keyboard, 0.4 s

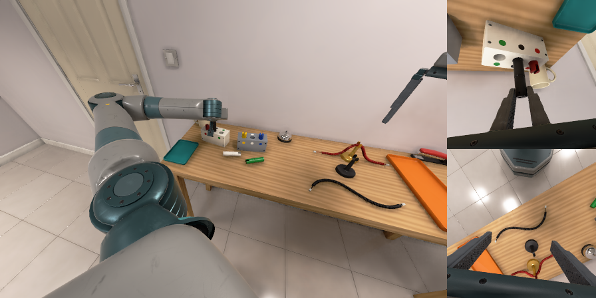R 515 214 328, 0 100 0, -57 0 82, 128. L -53 395 719, -4 57 82, -100 1 -6, 24. Camera 558, 0 65 76, 100 0 0

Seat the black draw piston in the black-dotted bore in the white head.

L> f7 x24
